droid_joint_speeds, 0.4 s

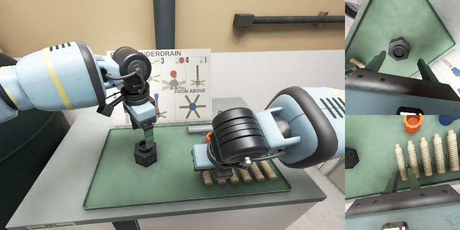R joints 129 38 -98 128 -107 85 -88, 458 -133 60, 37 -1 -93, -2 -100 1, 27. L joints 131 15 -95 78 -79 90 2, 561 49 103, 0 0 -100, 87 49 0, 86. Torso joints 373. Base. Head -6 37. Camera 213 -9 430, 80 -8 -60, -10 -100 0

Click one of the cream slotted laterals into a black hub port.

[-0.10, -0.01, -0.07, 0.04, -0.14, -0.03, 0.07, 0.75, -0.05, 0.00, -0.02, 0.09, -0.04, -0.06, 0.10, 0.22, 0.000, 0.000, 0.000, 0.000, 0.00, 0.00]
